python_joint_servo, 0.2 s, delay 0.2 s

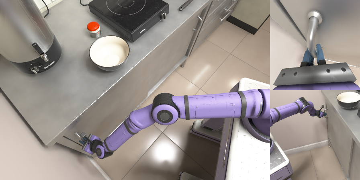R joints -15 98 34 48 39 -44 -56, 1050 292 685, 86 -3 -51, -4 -100 0, 13. Camera 677 343 1714, 18 -41 -89, -93 -37 -2
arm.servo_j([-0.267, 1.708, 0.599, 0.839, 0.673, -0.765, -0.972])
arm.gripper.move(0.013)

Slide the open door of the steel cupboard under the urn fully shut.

arm.servo_j([-0.268, 1.708, 0.594, 0.839, 0.655, -0.757, -0.963])
arm.gripper.move(0.048)
